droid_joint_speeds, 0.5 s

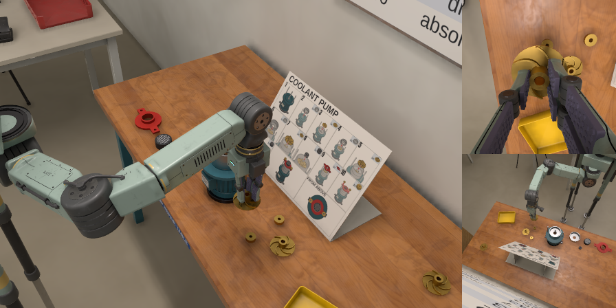R joints 71 105 -81 84 -75 100 -81, 722 -249 953, 0 1 -100, 99 13 0, 20. Torso joints 613. Base. Camera 390 -959 1809, 28 68 -68, 93 -38 0

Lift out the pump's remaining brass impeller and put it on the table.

[0.14, -0.26, -0.22, -0.03, -0.25, -0.24, -0.24, 0.90, 0.001, 0.000, 0.000, 0.000]
